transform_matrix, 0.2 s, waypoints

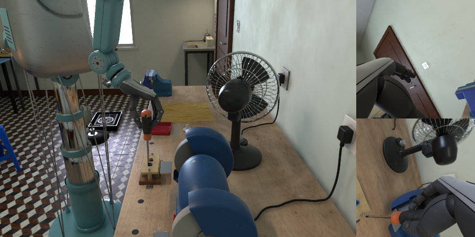R 55 -620 213, -20 -42 -89, 92 -40 -1, 22, tips 15 28 124, 21 63 125, 4 66 125. L 365 306 223, 71 -22 -67, -70 -10 -71, 96, tips 15 12 123, 21 -106 124, 4 -106 125. Base. Camera -335 -1312 577, 54 74 -41, 80 -60 -2
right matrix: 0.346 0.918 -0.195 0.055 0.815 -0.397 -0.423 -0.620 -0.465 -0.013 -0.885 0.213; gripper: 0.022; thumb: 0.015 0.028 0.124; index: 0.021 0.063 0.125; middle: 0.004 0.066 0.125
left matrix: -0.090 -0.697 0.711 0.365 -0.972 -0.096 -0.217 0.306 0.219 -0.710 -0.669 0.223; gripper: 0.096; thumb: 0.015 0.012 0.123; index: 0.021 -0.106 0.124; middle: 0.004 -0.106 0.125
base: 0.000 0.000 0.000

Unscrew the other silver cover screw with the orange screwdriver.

right matrix: 0.664 0.657 -0.357 0.057 0.584 -0.754 -0.302 -0.624 -0.467 -0.008 -0.884 0.213; gripper: 0.007; thumb: 0.016 0.048 0.118; index: 0.020 0.052 0.122; middle: 0.005 0.058 0.123
left matrix: -0.090 -0.697 0.711 0.365 -0.971 -0.096 -0.217 0.305 0.219 -0.710 -0.669 0.223
